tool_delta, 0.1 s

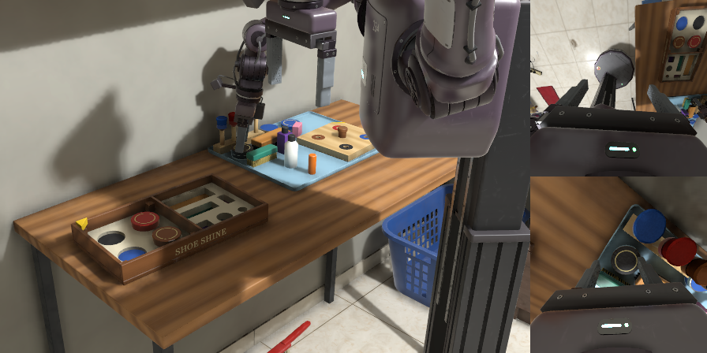R -55 685 1581, -14 99 -2, 10 3 99, 68. L 52 315 940, 0 100 0, -56 0 83, 110. Base. Camera 734, 0 44 90, 100 -1 0

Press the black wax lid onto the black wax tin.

R502482500505489500500 L501501500500500500500
